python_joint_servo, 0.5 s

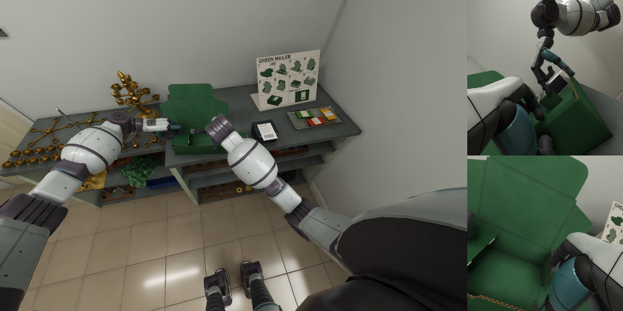R joints 32 13 -30 112 -8 -88 51, 670 -60 86, 13 10 -99, 94 -32 10, 63, tips 20 1 155, 22 115 157, 9 54 89. L joints 62 36 -54 64 128 -67 -104, 757 134 68, 16 -54 -83, 16 84 -52, 17, tips 24 -31 132, 26 -83 134, 8 -54 93. Torso joints 530. Base. Camera 141 -18 694, 54 -13 -83, -24 -97 0
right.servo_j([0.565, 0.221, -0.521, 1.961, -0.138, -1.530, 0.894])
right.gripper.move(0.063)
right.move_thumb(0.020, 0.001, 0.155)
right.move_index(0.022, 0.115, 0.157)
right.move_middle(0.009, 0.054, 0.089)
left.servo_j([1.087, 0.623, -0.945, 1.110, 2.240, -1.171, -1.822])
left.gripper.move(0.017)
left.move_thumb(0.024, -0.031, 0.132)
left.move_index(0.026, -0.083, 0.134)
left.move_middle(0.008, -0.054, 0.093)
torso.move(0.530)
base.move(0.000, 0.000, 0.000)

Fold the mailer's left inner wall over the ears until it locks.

right.servo_j([0.571, 0.215, -0.514, 1.951, -0.126, -1.546, 0.894])
right.gripper.move(0.024)
right.move_thumb(0.022, 0.029, 0.155)
right.move_index(0.023, 0.092, 0.158)
right.move_middle(0.009, 0.054, 0.082)
left.servo_j([1.085, 0.619, -0.949, 1.102, 2.232, -1.169, -1.832])
left.gripper.move(0.001)
left.move_thumb(0.026, -0.036, 0.131)
left.move_index(0.028, -0.070, 0.131)
torso.move(0.529)
